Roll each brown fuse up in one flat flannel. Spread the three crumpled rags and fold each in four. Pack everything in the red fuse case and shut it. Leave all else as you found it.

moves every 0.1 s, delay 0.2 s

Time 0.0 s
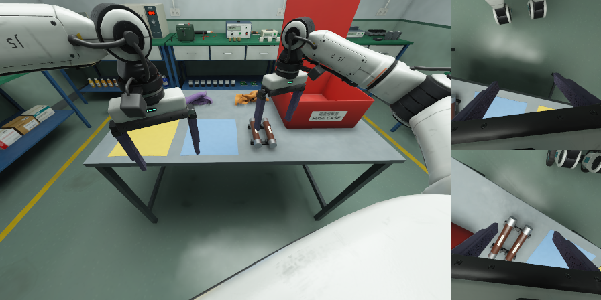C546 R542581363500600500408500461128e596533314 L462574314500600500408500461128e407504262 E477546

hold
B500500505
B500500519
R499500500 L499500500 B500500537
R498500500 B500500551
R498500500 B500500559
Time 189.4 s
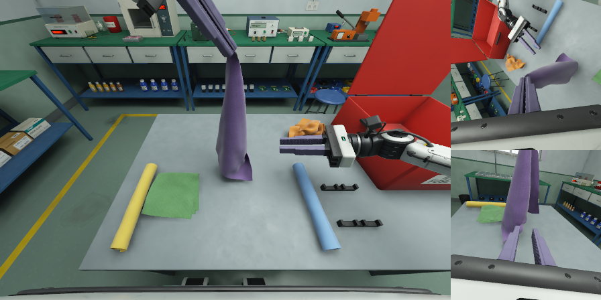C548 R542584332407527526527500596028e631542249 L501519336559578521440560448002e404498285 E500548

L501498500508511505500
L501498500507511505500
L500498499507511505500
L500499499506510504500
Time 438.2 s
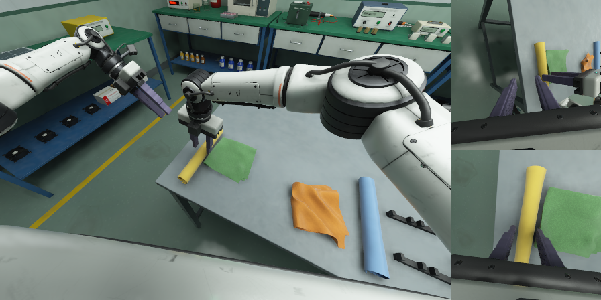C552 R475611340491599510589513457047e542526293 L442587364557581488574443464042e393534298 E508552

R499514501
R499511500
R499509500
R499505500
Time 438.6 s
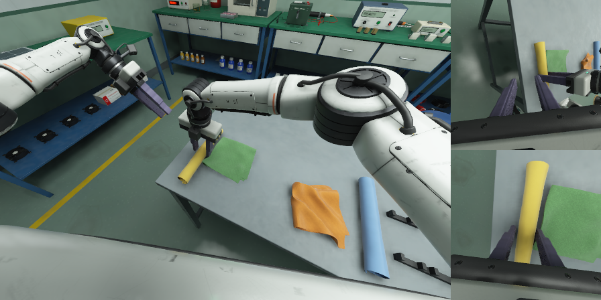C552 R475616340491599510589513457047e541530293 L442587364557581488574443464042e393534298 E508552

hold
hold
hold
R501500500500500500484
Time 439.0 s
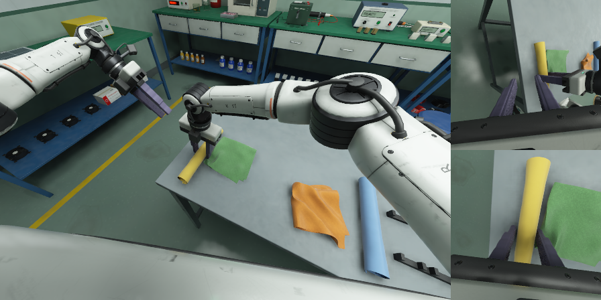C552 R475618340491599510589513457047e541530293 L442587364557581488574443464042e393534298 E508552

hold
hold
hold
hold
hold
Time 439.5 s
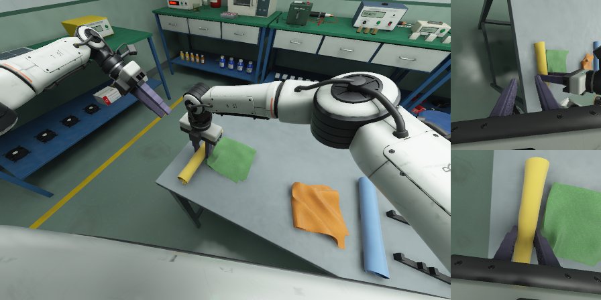C552 R475618340491599510589513457038e541530293 L442587364557581488574443464042e393534298 E508552

R500500500500500500490
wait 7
R500497500
R501493500
R501490500
R501488499
R501486499
R502485499
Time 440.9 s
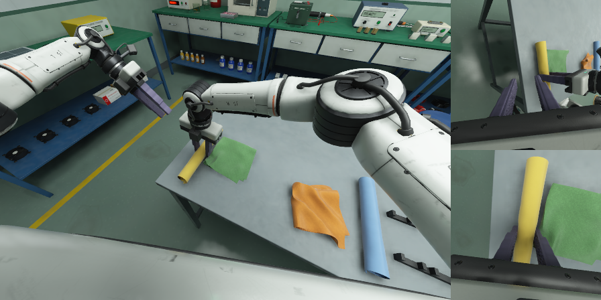C552 R475615340491599510589513457038e542528293 L442587364557581488574443464042e393534298 E508552

R504483499
R506481498
R508478496
R511476496e514480499
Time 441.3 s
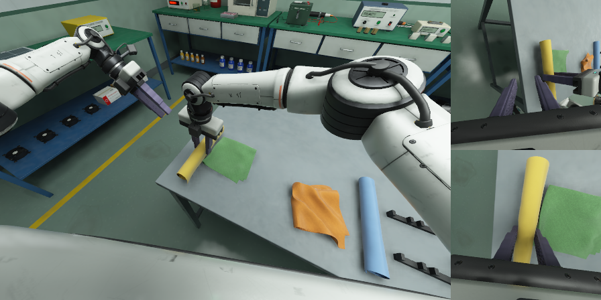C552 R477609339491599510589513457038e545524293 L442587364557581488574443464042e393534298 E508552

R512476495
R512477495
R510480496
R508484497
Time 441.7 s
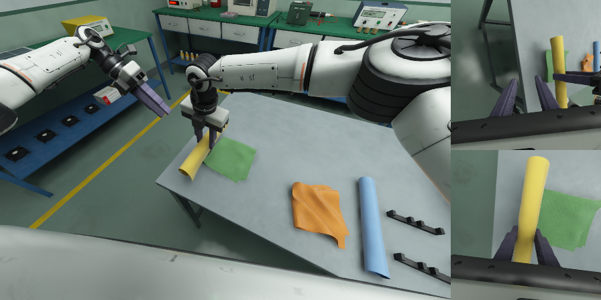C552 R481599337491599510589513457038e551515293 L442587364557581488574443464042e393534298 E508552

R505491498
hold
R500499500
hold
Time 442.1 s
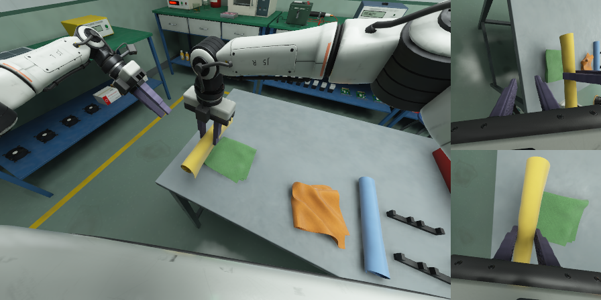C552 R484593336491599510589513457038e554513292 L442587364557581488574443464042e393534298 E508552

hold
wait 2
R509495496500499499500
R518491492500498499500
R524489490500498500500
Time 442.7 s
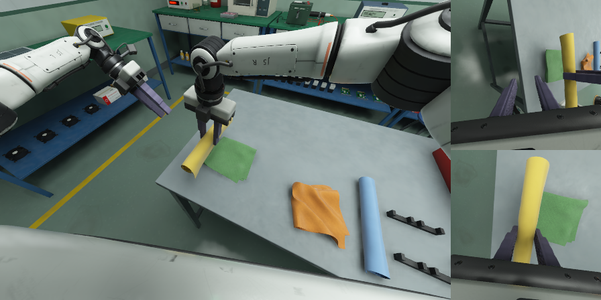C552 R486593336492599510590512457038e555512292 L442587364557581488574443464042e393534298 E508552

R527488489500497500500
R529488488500497499500
R530487488499497499500 L500500499
R532486487499496499500 L502501499
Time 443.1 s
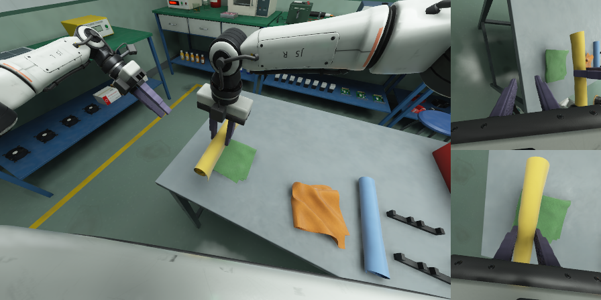C552 R497588331492599511591512461038e568507290 L442587364557581488574443464042e393534298 E508552

R534485486500496499500 L504502498499501499500
R536485485500496499500 L507503497
R536485485499496499500 L510505495499500499500
R536485485499496499500 L512507493498500499500
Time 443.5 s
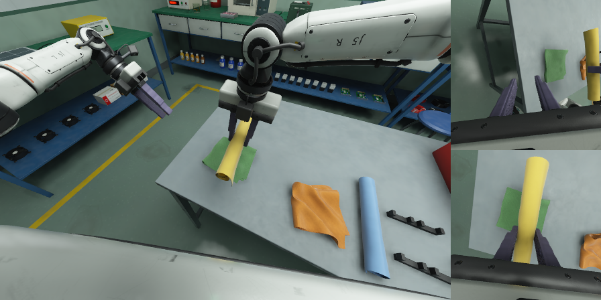C552 R512582325492599510594511467038e583503284 L444588363558581487573442464042e393535298 E508552

R537484484500496499500 L514508493498501498500
R537484484500496499500e531493477 L517509492498501498500
R536484485499496499500e529494476 L519509491498501498500
R535485485499497499500e528497476 L520510491498501498500e502503501
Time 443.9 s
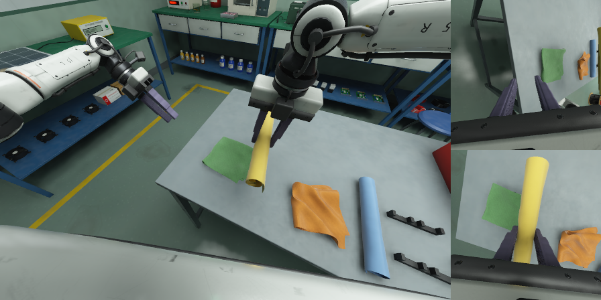C552 R528576318493599510596510472038e598501274 L450592360559579484571439465042e393537298 E508552

R535486486500497499500e527500475 L520510491497501498500
R534486486500496499500e525501475 L520510491497501498500
R532486486499496499500e522502476 L520511490498501497500
R529486488500497499500e519502477 L520511491498501497500
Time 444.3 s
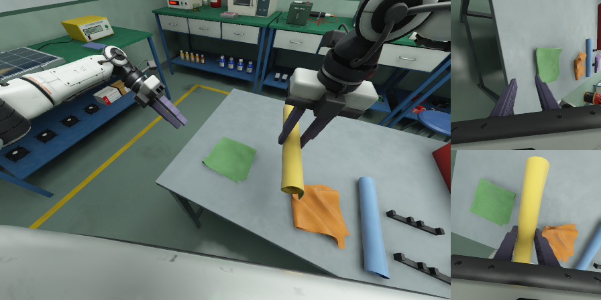C552 R544570312493599509597509478038e610500263 L459596356561576479569436467042e394539299 E508552

R528488489500497499500e517504478 L518509491498501498500
R525489489500497499500e515504480 L517508492498501498500
R523490490499498499500e513504482 L514508493498501498500
R519491492499498499500e510503485 L512507494
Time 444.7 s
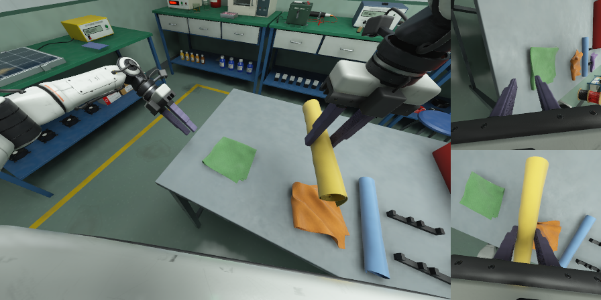C552 R556565306494599509598508482038e618502253 L467600352564573476566432468042e396542299 E508552

R515493494e508502487 L510505496499500499500
R509496496500499500500 L505502498
hold
hold
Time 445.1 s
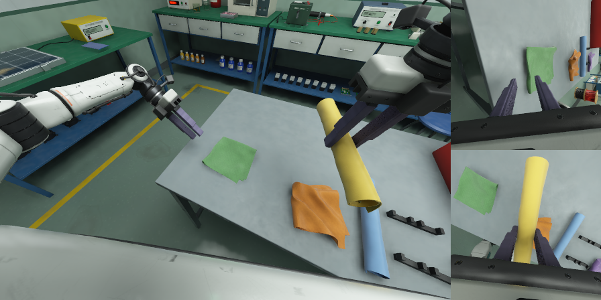C552 R563562304494599508599507485038e622503248 L471603350565572474565431469042e397544300 E508552

hold
hold
hold
hold
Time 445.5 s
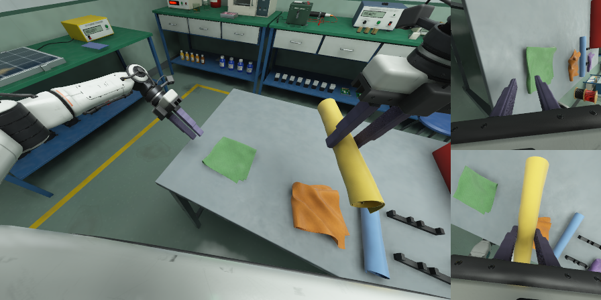C552 R563562304494599508599507485038e622503248 L471603350565572475565431469042e397544299 E508552

hold
L505502500502501504500
L510504500504501507500
L513505500506501509500
L514505500507501511500
L516505500508502513500
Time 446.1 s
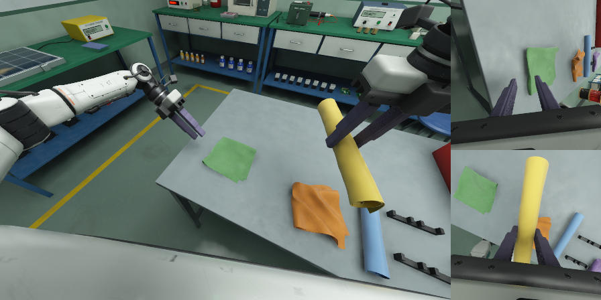C552 R563562304494599508599507485038e622503248 L474604350559577477569437465042e399542301 E508552

L516506500508502513500
L517507500508502513500
L517507501508502514500
L517506501508502514500
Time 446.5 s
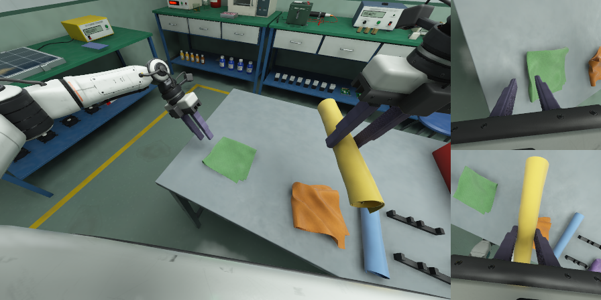C552 R563562304494600508599507485038e622503248 L481607350543589485578455457042e404537304 E508552

L516506501507501513503
L514506500506501511500
L513505500506502510504
L511504500505502509500
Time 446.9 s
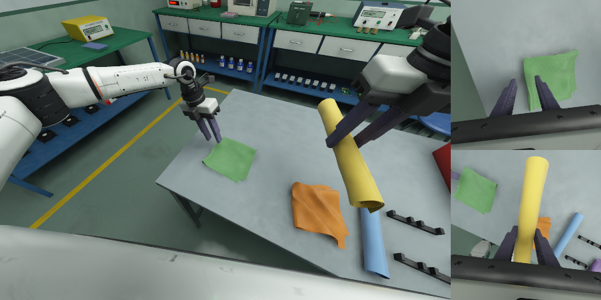C552 R563562304494600508599507485038e622503248 L489610351523597495584477451042e415533309 E508552

L509504500504501507500
L504509500502500504500
L501514500
L500515500
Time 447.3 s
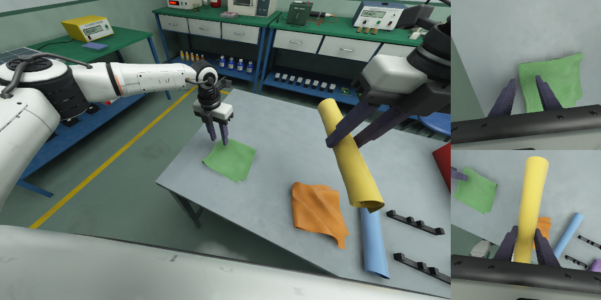C552 R563562304494599508599507485038e622503248 L493612351511599501585491448046e423532310 E508552

L500513500
L500509499
L500506499
L500503500
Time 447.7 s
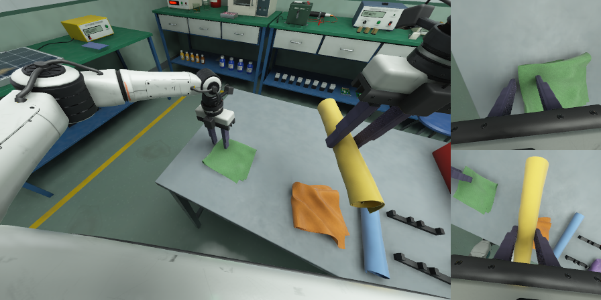C552 R563562304494599508599507485038e622503248 L493618351511599501585491448046e424535310 E508552

hold
L500501500500500500495
hold
hold
hold
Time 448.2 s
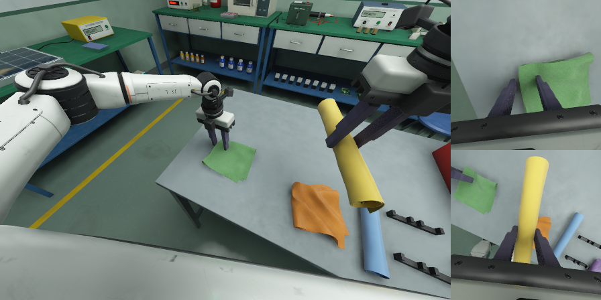C552 R563562304494599508599507485038e622503248 L493619351511599501585492448046e424535311 E508552

hold
hold
L500501500500500500494
L501501499500500499500
L503501499499500499492
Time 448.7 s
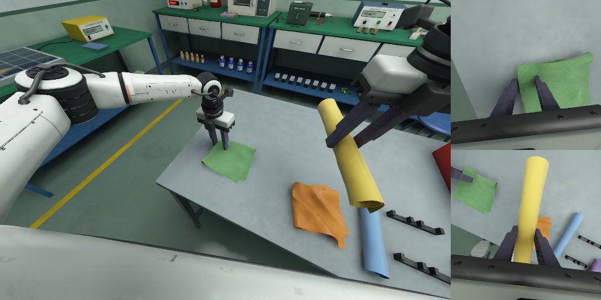C552 R563562304494599508599507485038e622503248 L493619351511599501585492448035e424535311 E508552

L504501498499500498500
L504501498499500498493
L504501497499501498500
L503501497499501498492
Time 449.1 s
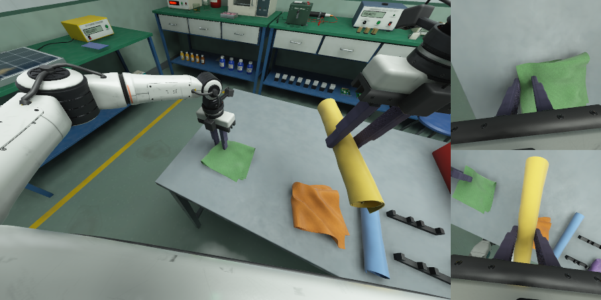C552 R563562304494599508599507485038e622503248 L494619350512599501585490448020e424536310 E508552

L503501497498500497500
L503501498498500497492
L504501498497500496500
L506501496495500492493
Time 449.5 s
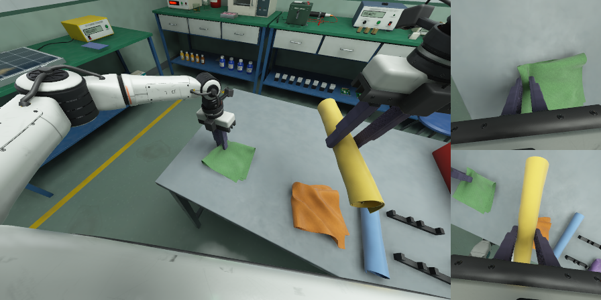C552 R563562304494599508599507485038e622503248 L495619349516599498584485448015e423537310 E508552

L506501496493500488493
L504501497494500489493
hold
hold
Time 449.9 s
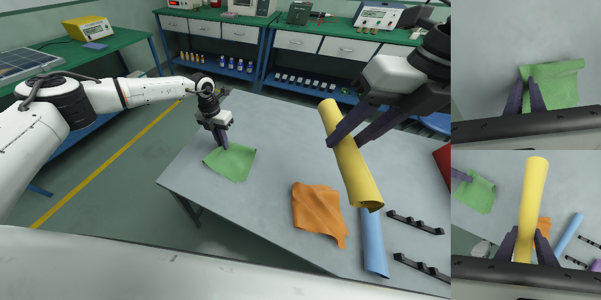C552 R563562304494599508599507485038e622504248 L497618349528596491582471450013e419540309 E508552

L502503498499500499500
hold
hold
hold
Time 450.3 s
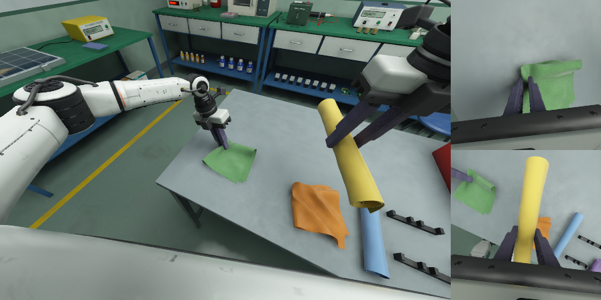C552 R563562304494599508599507485038e622503248 L497618348531595490581468450012e419541309 E508552

L502501499
L502500499
L501497499
L500495500
L500492500501499500500
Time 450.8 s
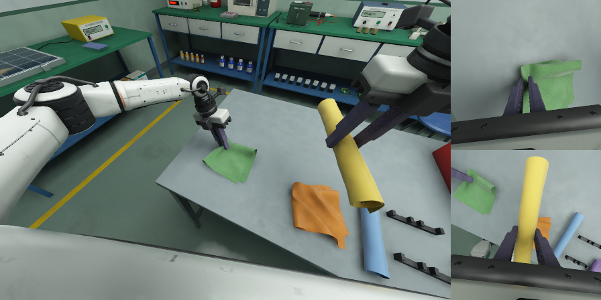C552 R563562304494599508599507485038e622503248 L498618348531594489581468450011e419540309 E508552

L501489499502499499500
L502487499504499498500e491488499
L502486500505498498500e488489497
L502487499504498498500e491493498
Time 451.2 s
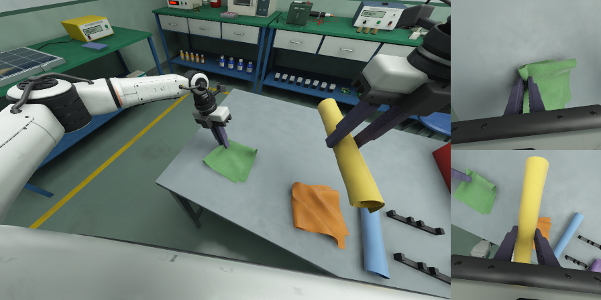C552 R563562304494599508599507485038e622504248 L498614347532594492581468451010e416537309 E508552

R500499500 L502489499503499498500
L501494499
hold
L500500500500500500500
